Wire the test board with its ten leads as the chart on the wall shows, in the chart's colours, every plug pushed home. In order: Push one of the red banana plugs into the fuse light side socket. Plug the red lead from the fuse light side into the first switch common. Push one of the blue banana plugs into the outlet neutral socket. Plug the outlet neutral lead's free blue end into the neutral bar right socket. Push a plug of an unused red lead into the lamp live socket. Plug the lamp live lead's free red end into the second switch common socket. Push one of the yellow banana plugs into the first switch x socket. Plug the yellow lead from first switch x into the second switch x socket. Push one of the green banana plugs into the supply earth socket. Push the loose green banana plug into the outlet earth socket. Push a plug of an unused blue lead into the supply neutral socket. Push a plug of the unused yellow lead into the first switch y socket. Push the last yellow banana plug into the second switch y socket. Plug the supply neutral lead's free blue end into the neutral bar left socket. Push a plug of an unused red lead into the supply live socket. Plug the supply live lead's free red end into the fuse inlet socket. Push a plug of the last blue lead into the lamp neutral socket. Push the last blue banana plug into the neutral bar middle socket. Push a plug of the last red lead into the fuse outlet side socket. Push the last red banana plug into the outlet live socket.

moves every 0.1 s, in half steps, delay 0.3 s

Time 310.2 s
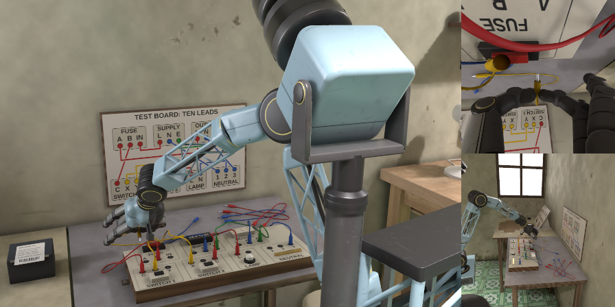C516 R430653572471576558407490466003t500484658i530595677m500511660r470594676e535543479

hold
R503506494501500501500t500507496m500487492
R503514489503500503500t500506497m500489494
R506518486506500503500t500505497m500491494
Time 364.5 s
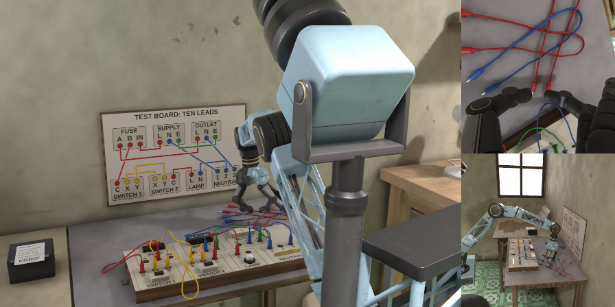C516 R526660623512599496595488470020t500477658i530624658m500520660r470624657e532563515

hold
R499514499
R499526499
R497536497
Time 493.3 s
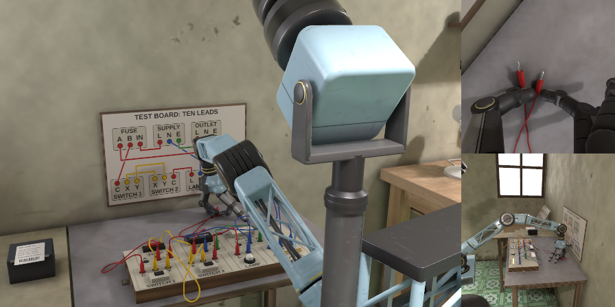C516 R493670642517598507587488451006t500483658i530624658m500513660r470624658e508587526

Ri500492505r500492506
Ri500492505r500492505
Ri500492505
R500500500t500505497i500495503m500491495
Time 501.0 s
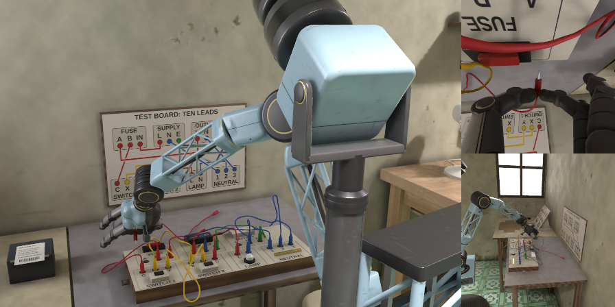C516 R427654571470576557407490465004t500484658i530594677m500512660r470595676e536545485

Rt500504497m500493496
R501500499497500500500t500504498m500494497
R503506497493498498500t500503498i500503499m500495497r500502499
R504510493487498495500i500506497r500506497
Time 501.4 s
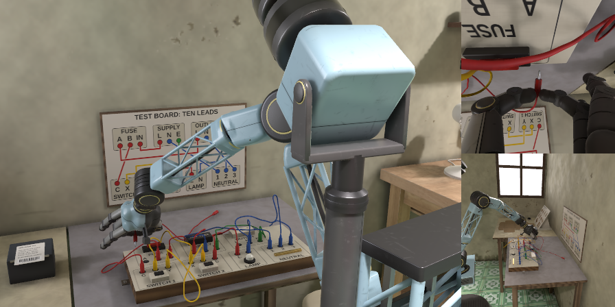C516 R427655571471576558407490466004t500484658i530594677m500512661r470594676e536544484

R506512494486498494500t500502499i500508496m500496498r500508496
R504510490486498494500i500509495r500509495
R506508489i500509496r500508496
R505504487493500498500i500507496r500507496
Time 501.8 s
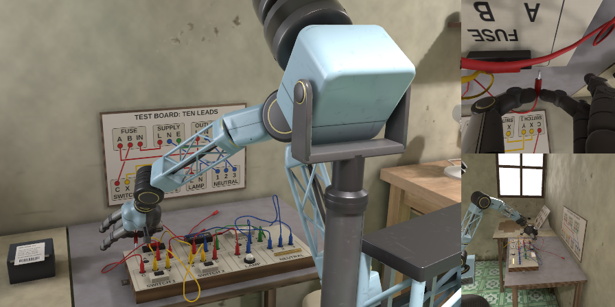C516 R428656570471580553407490465004t500484658i530597675m500512661r470597675e537545486

R503498489487500495500i500504497r500505497
R502492493478498491500i500503498
R504490496473498489500
R504490496472496491500
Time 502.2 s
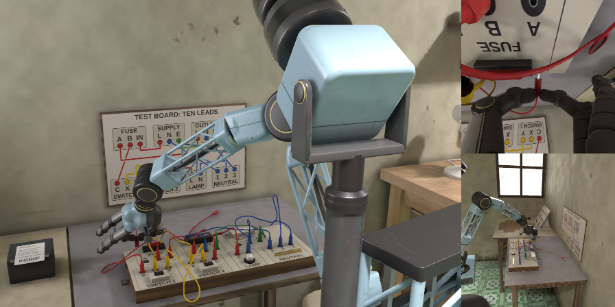C516 R429658567473584548407490465005t500484658i530607670m500512661r470607670e538545488

R502492496472496491500t500503498i500499500e510524554
R502492496473496489500i500498501m500495497r500499501e506528555
R502494496473498489500i500497502r500497502e500528552
R503492494473498489500t500504498i500495503m500494497r500495503
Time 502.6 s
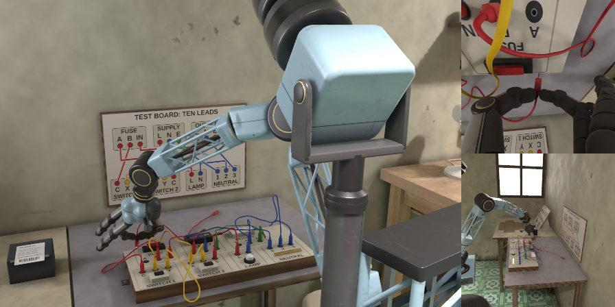C516 R430656565478593530407490465005t500484658i530610668m500512661r470609669e541549498

R503494497472498491500i500494504r500494503
R503496497473498489500i500494503r500495503
R504496496473498489500i500496502r500496502
R503498494473496489500
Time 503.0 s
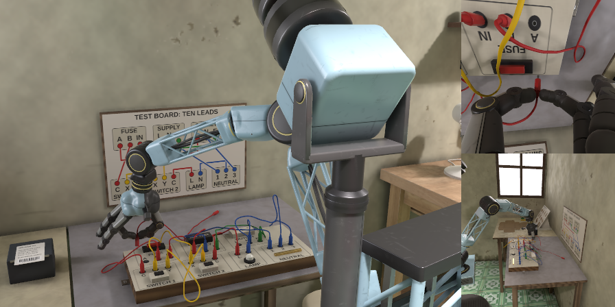C516 R430654564484598514407490465005t500484658i530606671m500512661r470605671e541553505

R503496494473496489500
R503498494473498489500
R502500493473498489500
R503500494478498491500
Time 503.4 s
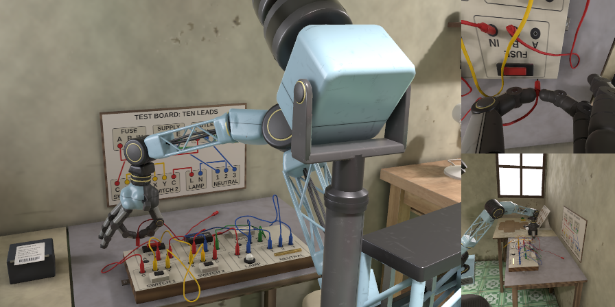C516 R431654562490599496407489465004t500484658i530601673m500512661r470600673e539559513

R502500496486498494500
R501500499t500503498m500495497
Rt500502499i500502499m500496498r500503499
Ri500505497r500506497
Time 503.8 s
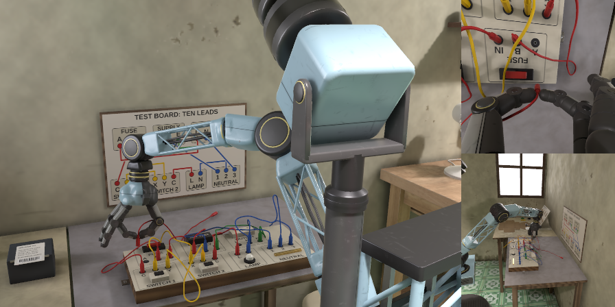C516 R431653561496598480407490465004t500484658i530601673m500512661r470600673e535566521

Ri500507496r500506496
Ri500506496r500506497
R500498500t500505497i500504498m500493496r500503498
Rt500507496i500498502m500489494r500498501
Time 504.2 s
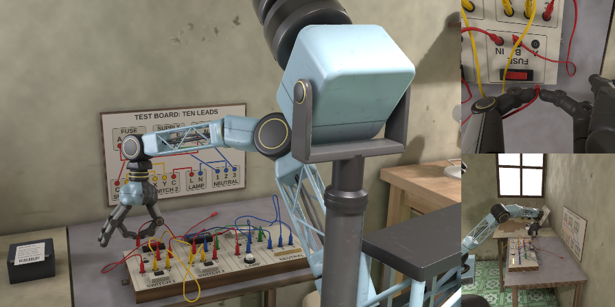C516 R431653561497598479407490465005t500484658i530604671m500512661r470604672e534568522

R500494500i500494504m500488493r500495503
R500490503i500492505r500492505
R498478504t500508496i500493503r500492504
R497464506i500495503
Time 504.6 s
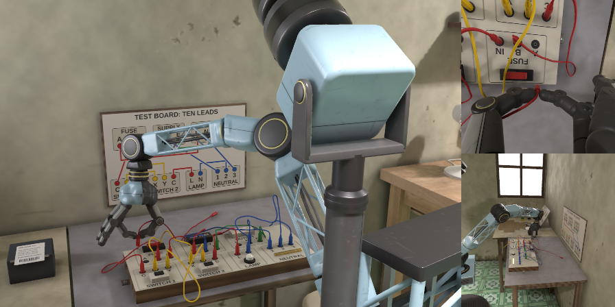C516 R431653561497598479407490465004t500484658i530607670m500512661r470607670e534567522

R498446504i500495502r500496502
R500432500500498500500i500496502r500497502
R505428487501490499500
R511434471503478497500i500498501r500498501
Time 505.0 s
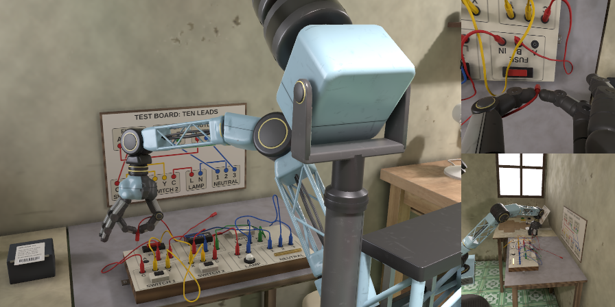C516 R431648562497598479407490465004t500484659i530599674m500512661r470598675e534567521

R517456454504462496500t500510494m500485491r500499500
R521476444506448494500t500511494m500483490
R524494438507442493500t500512492m500481488
R526500437509440495500t500514491m500478486e519476474
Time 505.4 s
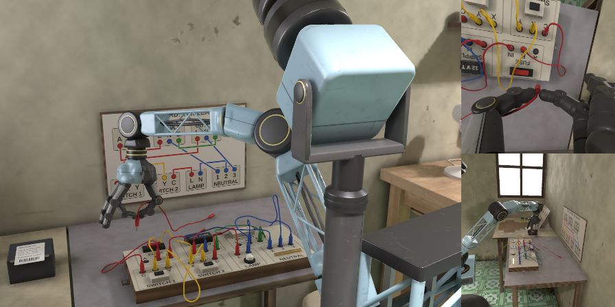C516 R432635558500598480411491456004t500484659i530595676m500512661r470595676e534564518

R526510440509446495500t500515490m500476484
R524522447507454496500t500516490
R515532461504470499500
R509540475501484499500
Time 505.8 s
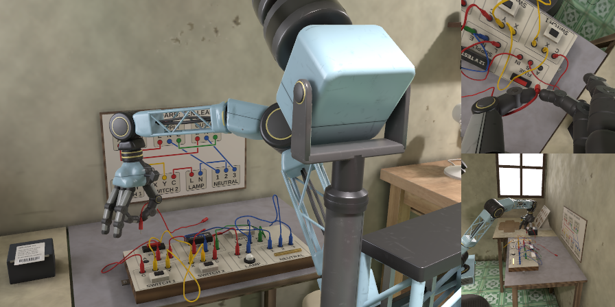C516 R437633546510599488435497424004t500484659i530595676m500512661r470595676e537559512

R503544492500494500500
R500546497t500514491i500499500m500478486r500499500
R501538501t500511493i500497501m500483490r500497501
R501532501i500498500r500498501
